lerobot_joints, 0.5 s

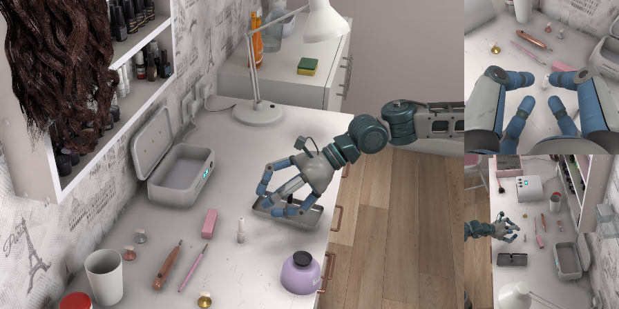R joints 83 -134 83 25 -19 18 120, 464 478 876, 23 78 -58, 66 -56 -50, 37, tips 0 -28 157, 28 0 157, 0 28 157, -28 0 157. Torso joints 574. Camera -322 1008 1612, 74 -40 -54, -48 -88 1
{"j1.pos": 82.8, "j2.pos": -133.8, "j3.pos": 82.9, "j4.pos": 25.5, "j5.pos": -19.2, "j6.pos": 18.1, "j7.pos": 120.1, "grip.pos": 23, "thumb_x.pos": 0.0, "thumb_y.pos": -27.7, "thumb_z.pos": 157.2, "index_x.pos": 27.8, "index_y.pos": 0.0, "index_z.pos": 157.3, "middle_x.pos": 0.0, "middle_y.pos": 27.9, "middle_z.pos": 157.1, "ring_x.pos": -27.8, "ring_y.pos": 0.0, "ring_z.pos": 157.2, "t1.pos": 573.6}

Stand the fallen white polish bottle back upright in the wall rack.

{"j1.pos": 81.1, "j2.pos": -134.4, "j3.pos": 72.5, "j4.pos": 55.4, "j5.pos": -13.5, "j6.pos": -9.7, "j7.pos": 120.6, "grip.pos": 23, "thumb_x.pos": 0.0, "thumb_y.pos": -27.9, "thumb_z.pos": 157.3, "index_x.pos": 27.9, "index_y.pos": 0.0, "index_z.pos": 157.1, "middle_x.pos": 0.0, "middle_y.pos": 28.2, "middle_z.pos": 157.3, "ring_x.pos": -27.8, "ring_y.pos": 0.0, "ring_z.pos": 156.9, "t1.pos": 575.7}
